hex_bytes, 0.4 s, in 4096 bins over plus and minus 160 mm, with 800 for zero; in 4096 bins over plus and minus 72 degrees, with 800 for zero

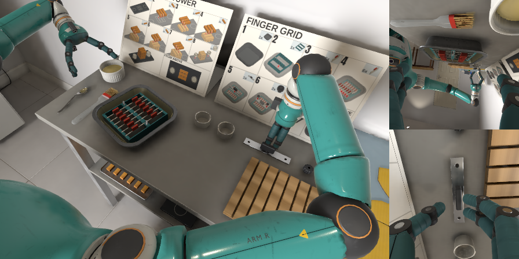R 254 526 401, -1 100 1, -52 1 -86, 26, tips 0 -22 145, 12 21 147, -12 21 147. L -318 471 655, 62 49 -62, 68 6 73, 126, tips 0 75 146, 12 -73 146, -12 -73 146. Camera 594, 3 78 63, 100 -4 0

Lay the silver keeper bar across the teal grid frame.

7CC868939800800800CCA800800800800800800800800800800800800800800800000800800800800800800800800800
